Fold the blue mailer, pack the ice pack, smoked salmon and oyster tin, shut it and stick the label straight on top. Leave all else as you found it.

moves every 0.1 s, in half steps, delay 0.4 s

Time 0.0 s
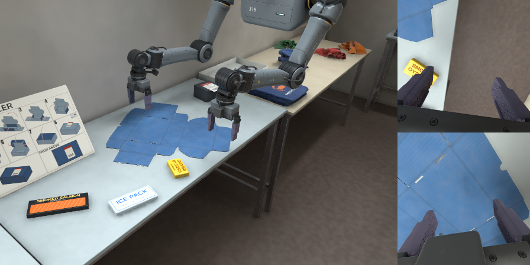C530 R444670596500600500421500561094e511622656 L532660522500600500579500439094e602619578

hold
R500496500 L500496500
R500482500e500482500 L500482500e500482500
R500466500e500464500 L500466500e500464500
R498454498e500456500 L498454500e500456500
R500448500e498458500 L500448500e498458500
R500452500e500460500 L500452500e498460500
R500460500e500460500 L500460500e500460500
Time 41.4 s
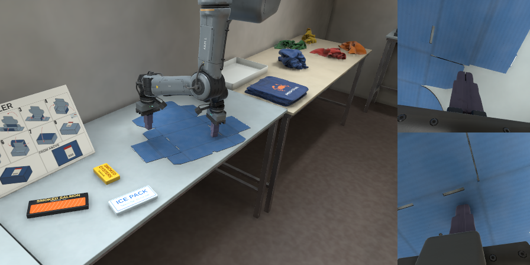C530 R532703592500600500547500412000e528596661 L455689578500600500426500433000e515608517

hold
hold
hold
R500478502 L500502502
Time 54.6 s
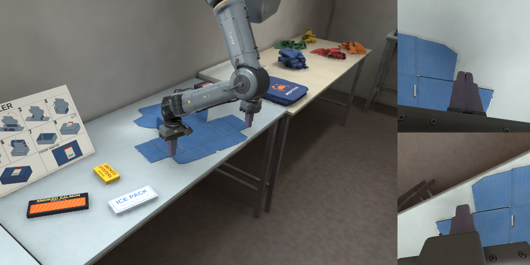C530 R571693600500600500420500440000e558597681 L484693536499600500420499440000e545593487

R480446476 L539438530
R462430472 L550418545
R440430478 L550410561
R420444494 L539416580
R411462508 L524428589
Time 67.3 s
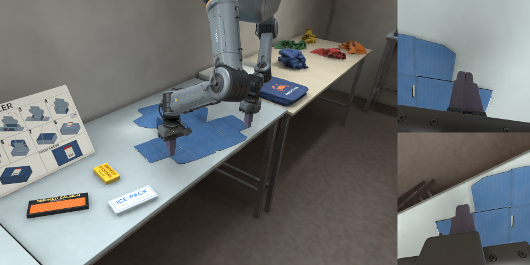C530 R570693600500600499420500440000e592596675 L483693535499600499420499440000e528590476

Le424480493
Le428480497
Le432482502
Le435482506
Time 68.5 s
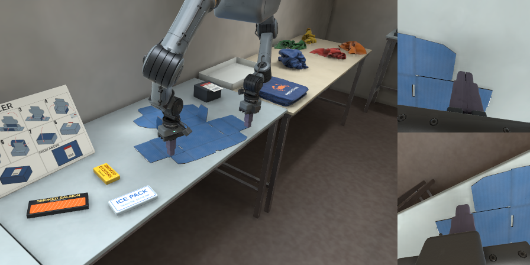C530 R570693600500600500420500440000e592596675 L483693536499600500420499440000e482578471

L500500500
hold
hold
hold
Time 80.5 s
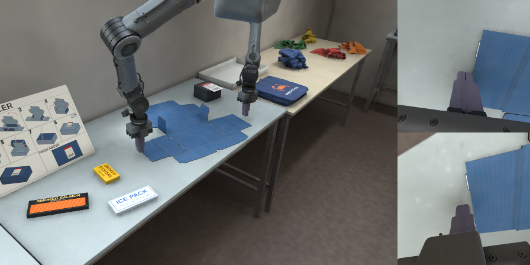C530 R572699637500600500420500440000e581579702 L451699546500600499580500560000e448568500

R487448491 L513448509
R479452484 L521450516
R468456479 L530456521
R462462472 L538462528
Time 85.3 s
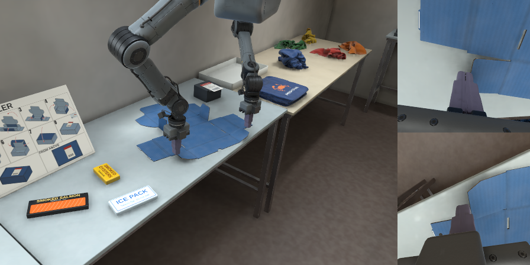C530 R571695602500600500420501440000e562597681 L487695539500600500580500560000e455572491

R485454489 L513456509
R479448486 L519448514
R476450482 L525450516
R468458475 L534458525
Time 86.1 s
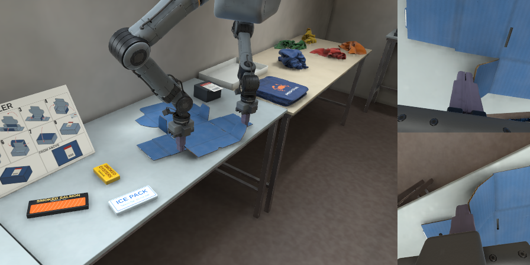C530 R565691597500600500420500440000e563598680 L494691543500600500580500560000e455573493

R449520461 L551520537
R451540463 L551538537
R455552468 L545552534
R468554477 L532556523
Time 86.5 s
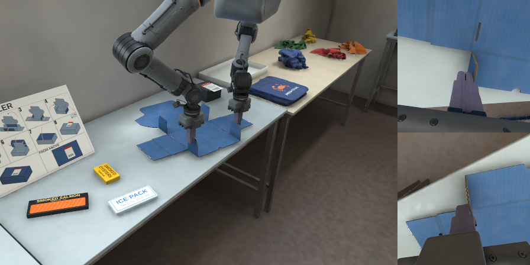C530 R554687590500600500420500440000e567601674 L504687551500600500580500560000e457578498

R481548488 L517550512
R492530495 L508528505
R498504500 L502502500
R498472500 L500472500
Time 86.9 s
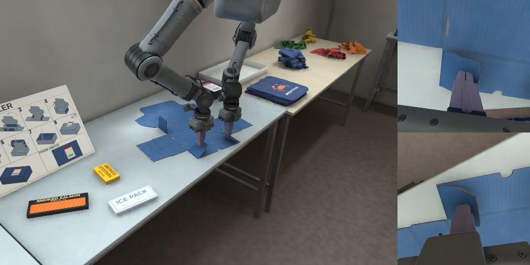C530 R544696582500600500420501440000e565605663 L514696559500600500580500560000e463588508

R500438502 L498436498
R507416509 L488414497e479472470
R514412517 L478414494
R526436547 L449438491
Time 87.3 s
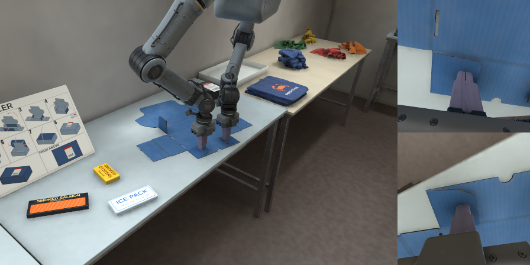C530 R543700581500600500420501440000e562606659 L516700560500600500580500560000e465591511

R539468572 L419468484
R544488587 L401486485
R546496589 L399496482
R548498589 L401500481
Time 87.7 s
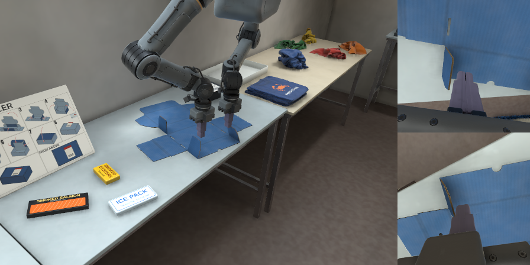C530 R545682584500600500420500440000e569604665 L512683559500600500580499560000e461585505

R548500589 L401500481
R546500587 L403500481
R546500587 L403502481
R550500587e506438559 L403502483
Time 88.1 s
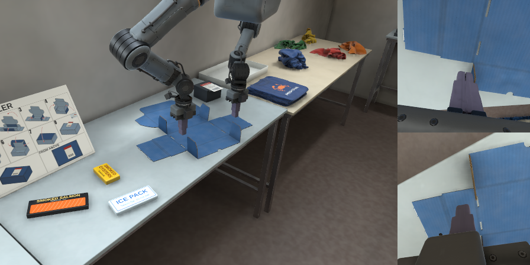C530 R555680603500600500420500440000e572596683 L491680555500600500580500560000e455575497

R548504585e546442549 L405504483
R543524576e568456529 L415524484
R536546564e555476511 L431546487
R520558540e523502494 L457556492
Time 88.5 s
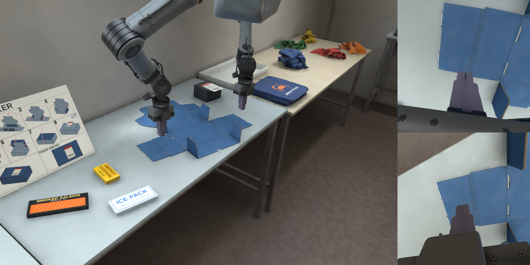C530 R565680622500600500420500440000e567583700 L469680550500600500580500560000e451566491

R507556515e497522486 L482556494
R500534500 L498534498
R500512500 L502512500
hold
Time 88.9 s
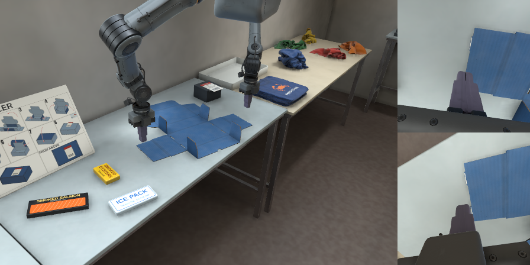C530 R573687638500600500420500440000e578573707 L452687547500600500580500560000e450564492

hold
R498530500 L502530498
R498556504 L502558498500498500500
R498550504 L502552498
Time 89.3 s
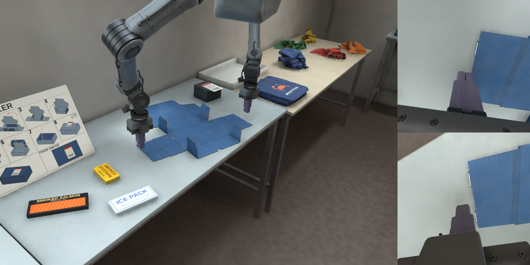C530 R574693639500600500420500440000e577576705 L451693547500600500580500560000e450568495

R498532500 L502530500
R489516493 L507514507
R483504488 L515504511
R481500488 L517502512
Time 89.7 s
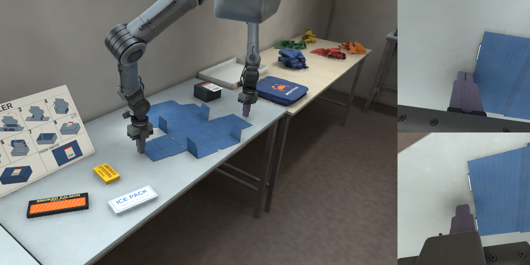C530 R573701639500600500420500440000e576580702 L451701547500600500580500560000e452572498

R487496491 L513496509
R493476493 L509476507
R487454491 L511454509
R479446486 L517446516
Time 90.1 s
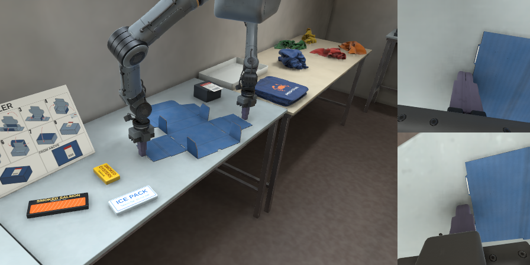C530 R571703638501600500420501440000e575582700 L453703548500600500580501561000e453574500

R474448481 L524448520
R468452477 L532452523
R466458477 L532460525
R475476484 L523476516
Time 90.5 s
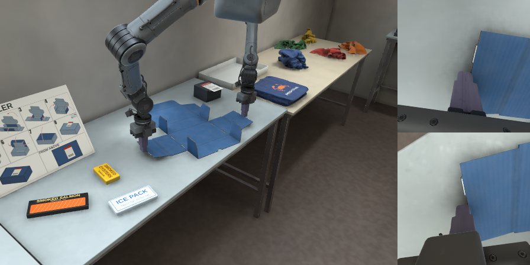C530 R570697637501600501420502440000e576580702 L454697549499600499580501560000e452572498

R489492493
hold
L504500502
hold
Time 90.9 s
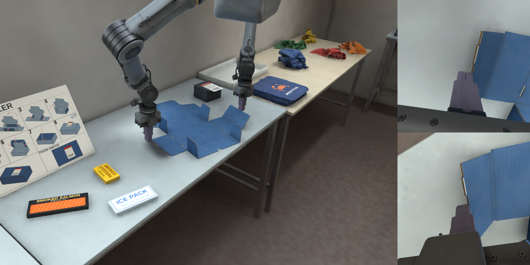C530 R565687633501600501420501440000e576577704 L459687553499600500580501560000e450569495

R498502500 L502502500
R511512509 L491512491
R524524518500498502500 L478524480
R534532525 L470532473
R538536528e502498498 L467538471
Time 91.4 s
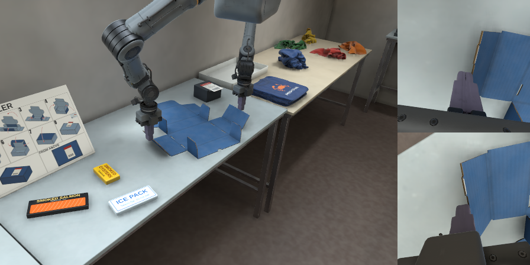C530 R565687633501600501420501440000e576577704 L459687553500600500580500560000e450568495

R528552521e493514487 L476554480
R509564509 L491564493
R493544493 L508542505
R483510486 L517508514
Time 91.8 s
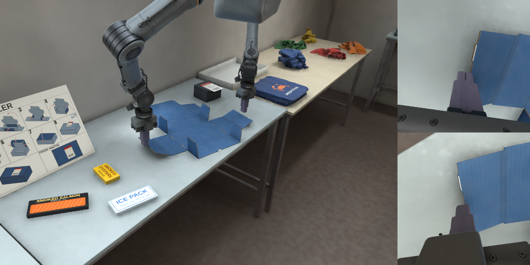C530 R570693637500600501421500439000e577577704 L454693548500600500580500560000e451569495

R483476488 L515476513
R487454491 L513456509
R483448488 L517450512e487474487
R477452484 L521450516
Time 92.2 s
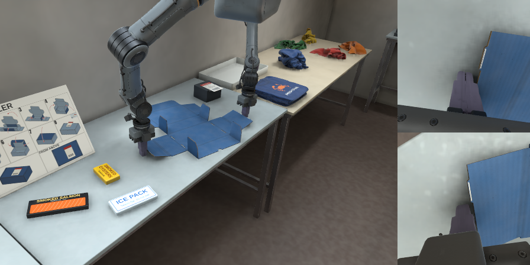C530 R572703638500600500421500439000e575582700 L454703547500600500580500560000e453574499

R470458477 L528456523
R463464470 L538464528
R455472466 L547472535
R449482461 L551482537
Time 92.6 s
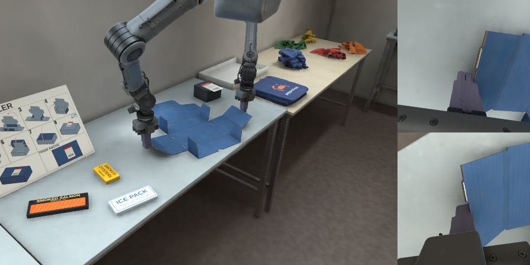C530 R568693636500600500421500439000e575579703 L457694550500600500580500560000e451571497

R447496461 L553498539
R447512461 L553512539
R449530461 L553528539
R451542461e466544453 L551542537
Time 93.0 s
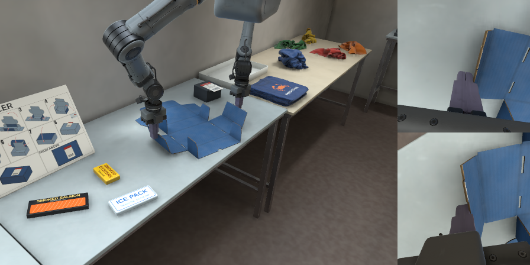C530 R559686629500600501421500439000e574579703 L465686557500600500580500560000e450569497

R463546470 L540548528
R474536481 L526542519
R489488491 L513520509
R498438500498500500540 L504496504
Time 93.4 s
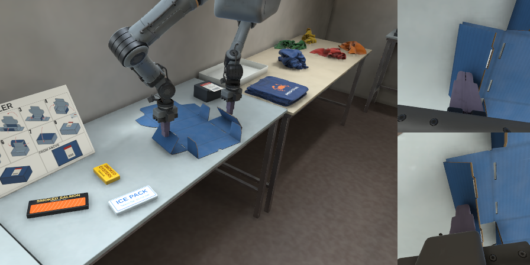C530 R548690621500600501421500439000e570587695 L477690565500600500580500560000e452576505

R506412519500500500540 L500484502
R513404537500500500540 L500480500
R519418572500500500540 L498478500
R524436605500500500540 L498478500
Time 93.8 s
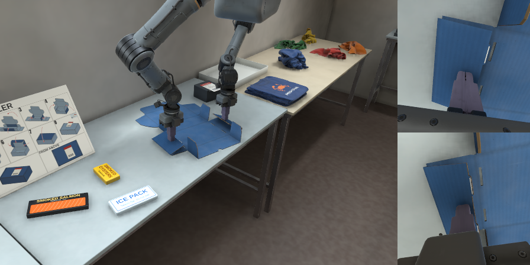C530 R544691617500600500421500439000e566592689 L481696569500600500580500560000e456582511

R527452621500500498532 L498478502
R528462623 L500476500
R526466623 L500476498
R526466625 L498478498
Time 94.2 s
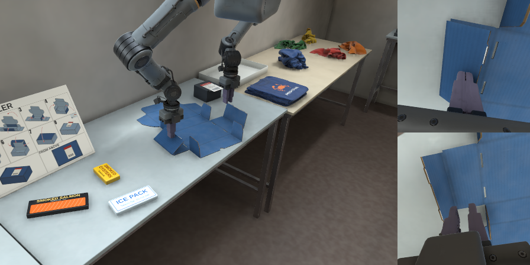C530 R546673628500600500421500439025e576583699 L481691568500600500580500560000e455580509

R524466623 L498478500
R524464623 L498480500
R525460619 L500484500
R523460613 L500486498
